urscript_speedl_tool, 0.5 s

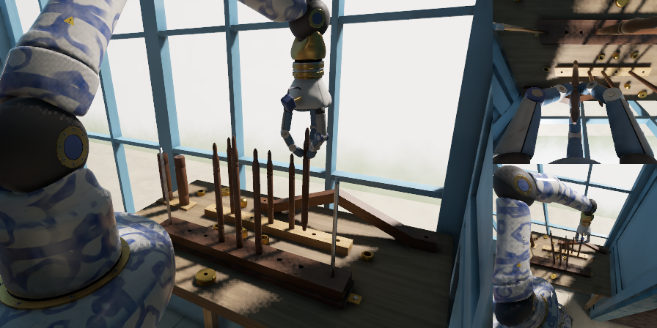R 117 216 665, 0 100 1, -47 0 88, 10, tips 0 -12 145, 11 6 145, -12 7 145. Base. Camera 473, -1 34 94, 100 4 0

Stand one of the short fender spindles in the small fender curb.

speedl(in_tool([0.137, -0.042, 0.011, 0.00, 0.00, 0.00]), a=5)
rq_move(255)
set_thumb([0.000, 0.000, 0.000])
set_index([0.000, 0.000, 0.000])
set_middle([0.000, 0.000, 0.000])
set_base([0.000, 0.000, 0.000])
